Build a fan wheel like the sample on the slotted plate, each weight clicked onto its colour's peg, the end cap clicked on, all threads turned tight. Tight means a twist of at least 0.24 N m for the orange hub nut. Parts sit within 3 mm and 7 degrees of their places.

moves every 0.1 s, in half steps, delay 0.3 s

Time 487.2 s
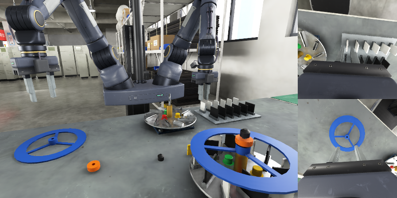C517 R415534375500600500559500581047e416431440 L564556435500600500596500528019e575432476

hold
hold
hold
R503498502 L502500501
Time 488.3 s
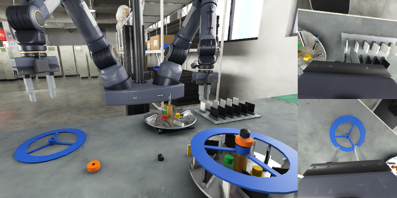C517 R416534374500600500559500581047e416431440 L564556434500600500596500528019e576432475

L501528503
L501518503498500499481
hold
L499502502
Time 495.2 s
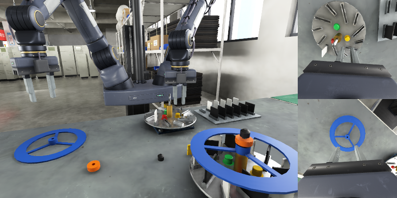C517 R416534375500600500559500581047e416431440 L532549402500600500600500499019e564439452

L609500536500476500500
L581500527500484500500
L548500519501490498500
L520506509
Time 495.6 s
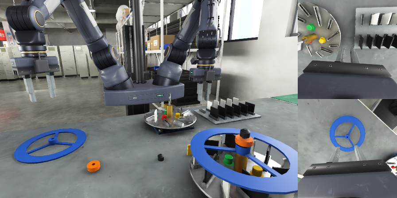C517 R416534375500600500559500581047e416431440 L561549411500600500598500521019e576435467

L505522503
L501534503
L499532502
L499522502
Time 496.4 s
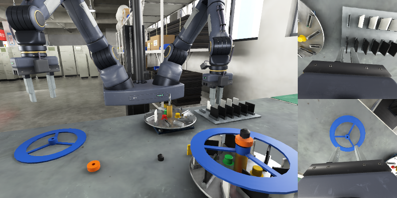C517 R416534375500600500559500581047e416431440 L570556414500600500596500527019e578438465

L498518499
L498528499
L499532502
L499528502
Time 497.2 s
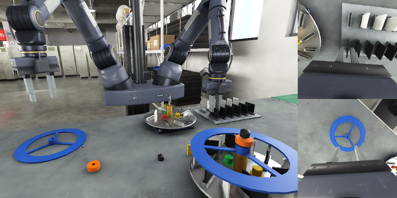C517 R416534375500600500559500581047e416431440 L569564414500600500596500527019e579441459

hold
hold
L502496501
L502486501
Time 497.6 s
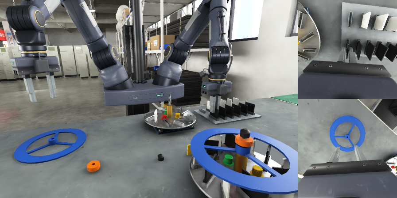C517 R416534375500600500559500581047e416431440 L569564414500600500596500527004e579442459

L499470502
L499438502
L492412502500504500500
L469396496499514502500
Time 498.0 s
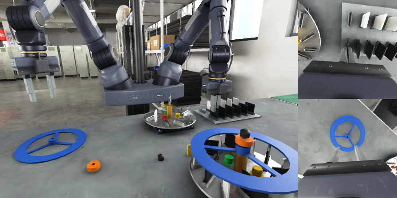C517 R416534375500600500559500581047e416431440 L569562414500600500596500527003e579441459

L440396492500526500500
L403404486500542500500
L372418482500554500500
L359452478502560501500
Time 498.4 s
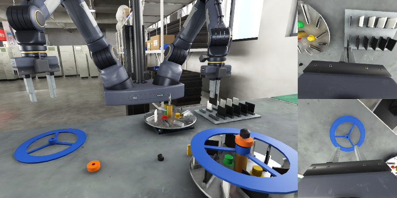C517 R416534375500600500559500581047e416431440 L563542413500600500598500518003e576433472

L352478478502564501500
L354496479500564500500
L356500480500564500500
L368506479499558502500
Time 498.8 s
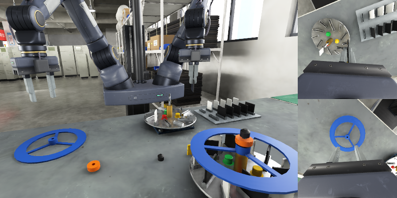C517 R416534375500600500559500581047e416431440 L540531409500600500599500483003e571431471

L385518483499550502500
L420544489499536502500e461536437
L456570494499520502500e474538443
L484588499499508502500
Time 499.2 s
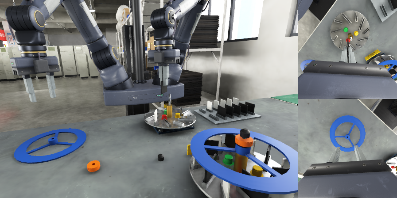C517 R416534374500600500559500581047e416431440 L511532404501600500582500443003e560435456

L497586501
L502566504
L502538504
L501514503
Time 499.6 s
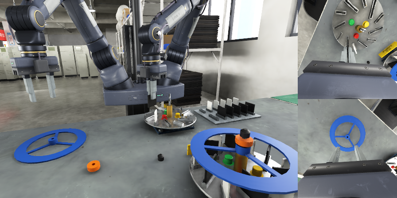C517 R416534374500600500559500581047e416431440 L502546403500600500574500433003e554442444

hold
hold
hold
hold
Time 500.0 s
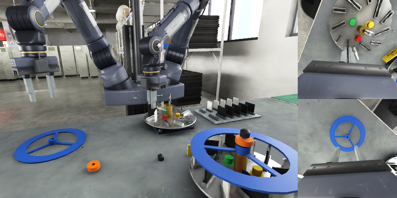C517 R416534375500600500559500581047e416431440 L502554403500600500574500433003e551446440

L503498502
hold
L503498502
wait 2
L499500502
L499502502
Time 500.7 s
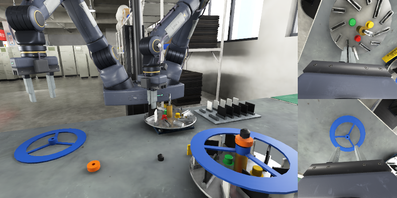C517 R416534375500600500559500581047e416431440 L503553403500600500574500433003e552446440

L499506502
L499508502
L501510503
L501510503
L503512502
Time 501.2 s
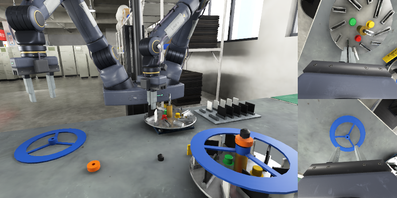C517 R416534375500600500559500581047e416431440 L502554403500600500574500433003e551446439

L503512502
hold
hold
hold
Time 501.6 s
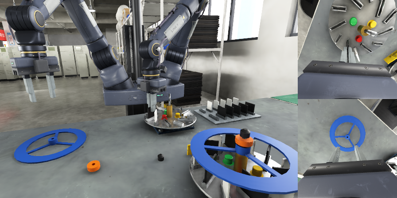C517 R416534375500600500559500581047e416431440 L502557403500600500574500433003e551447438

L503500502500500500516
hold
hold
hold
L501498503
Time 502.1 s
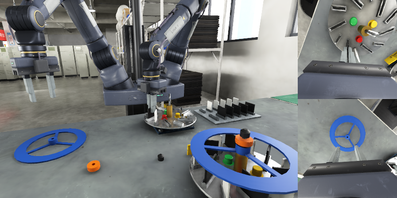C517 R416534375500600500559500581047e416431440 L502557403499600500574500433003e551448438

hold
hold
hold
L501492503
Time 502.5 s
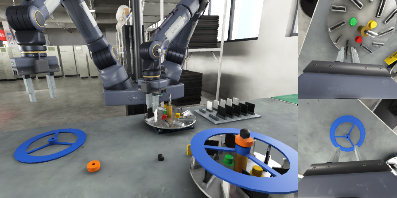C517 R416534374500600500559500581047e416431440 L502557403500600500574500433019e551448438

L501480503
L508456506500498500500
L525426513500490500500
L554406528500478500500
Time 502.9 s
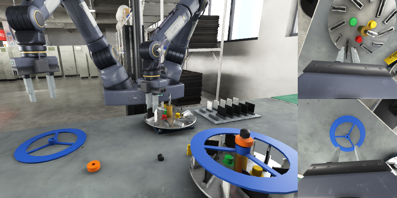C517 R416534374500600500559500581047e416431440 L502557403500600500574500433019e551447438

L589402544500464500500
L617414556500454500500
L631444564501448498500
L630476566501446498500
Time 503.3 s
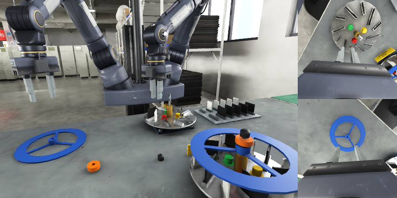C517 R416534374500600500559500581047e416431440 L512539407500600500583500444019e559437453

L633492565500444500500
L633498565500446500500
L633500565501446498500
L626504563503448499500
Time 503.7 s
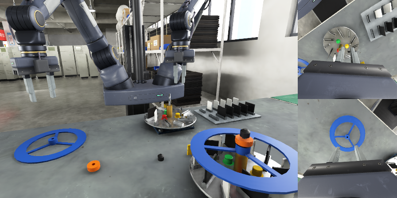C517 R416534375500600500559500581047e416431440 L539532420500600499598500479019e570428478

L617514559500452500500
L596536547500460500500
L563566532501474498500
L532586517501488498500
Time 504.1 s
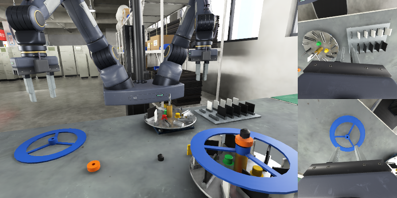C517 R416534375500600500559500581047e416431440 L561532431500600500599500511019e572426492

L513594506
L502578504
L499552502500500500500e520522453
L499526502
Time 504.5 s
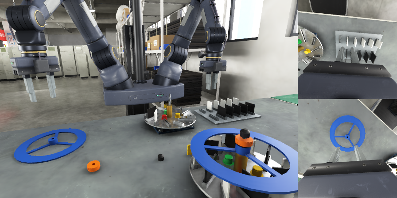C517 R416534374500600500559500581047e416431440 L573546437500600500596500527019e574428490

L499508502
hold
hold
hold
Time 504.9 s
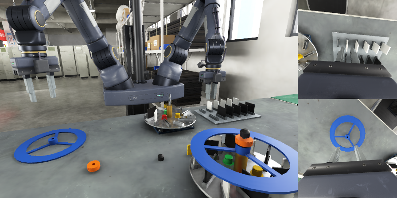C517 R416534375500600500559500581047e416431440 L573556437500600500596500527019e579432480

L499508502
L497518501
L499530502
L499534502
L501528503
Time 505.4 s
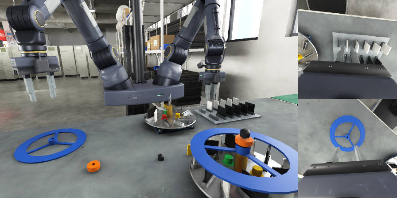C517 R416534375500600500559500581047e416431440 L573558437500600500596500527019e579433478

L501518503498500499481
hold
L499502502500500500500
hold
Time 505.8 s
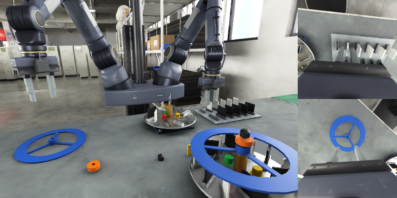C517 R416534374500600500559500581047e416431440 L573563437500600500596500527019e580435473

hold
hold
L499496502
L499486502
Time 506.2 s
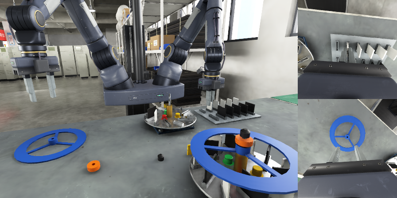C517 R416534375500600500559500581047e416431440 L572564437500600500596500527003e580435472

L499472502
L499450502
L494436501500504500500
L477448494500516500500
L451474486500530500500
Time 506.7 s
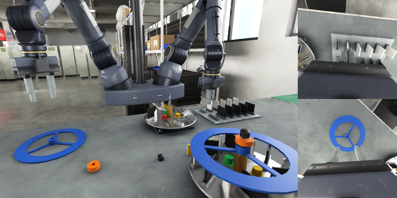C517 R416534375500600500559500581047e416431440 L572560437500600500596500527003e579433477

L416492474500550500500
L389498464500568500500
L370500459500580500500
L366500458500580500500
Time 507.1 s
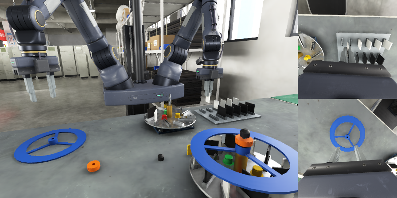C517 R416534375500600500559500581047e416431440 L568552436500600500599500517003e576430482

L368500459499580502500
L366498458501582503500e466530413
L369498458501582503500e460536414
L369500458499580502500e452540415
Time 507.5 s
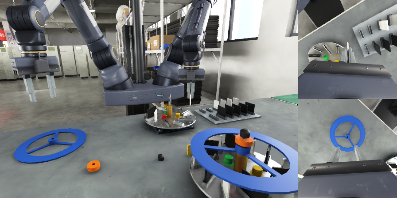C517 R416534374500600500559500581047e416431440 L543552427501600500594499466003e572433468

L383500462499572502500
L398498468500562500500
L433498480500540500500
L464500492499522502500
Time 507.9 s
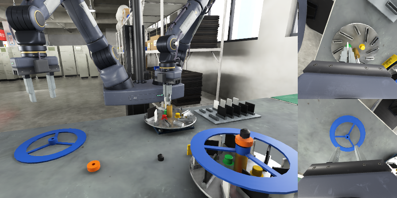C517 R416534374500600500559500581047e416431440 L513552417500600500554500416003e560441447

L490500498499508502500
L500500500
L502504501
L503510502
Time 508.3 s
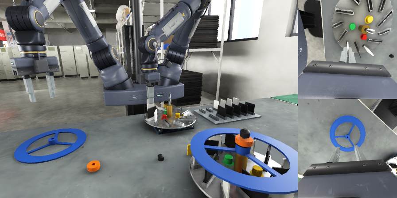C517 R416534375500600500559500581047e416431440 L500552413500600500531500405003e555445442

L502510504
hold
hold
L502498501
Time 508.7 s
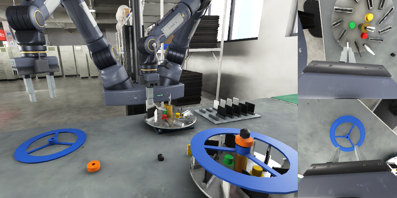C517 R416534375500600500559500581047e416431440 L500553413500600500531500405003e555446441

hold
L499500502
L498504503
L498508503
L501510503
L502510504
